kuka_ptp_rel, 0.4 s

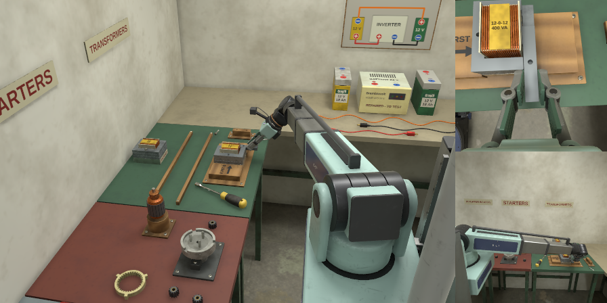R joints 76 79 141 152 41 -71 -87, 380 -724 77, 65 -3 -76, -2 -100 3, 18. Torso joints 701. Base. Camera 167 666 890, 19 -84 -51, -98 -20 -3

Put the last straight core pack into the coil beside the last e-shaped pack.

PTP_REL {A1 -0.01, A2 -0.04, A3 -0.2, A4 -0.2, A5 0.01, A6 0.04, A7 -0.20}
GRIP(33.4)
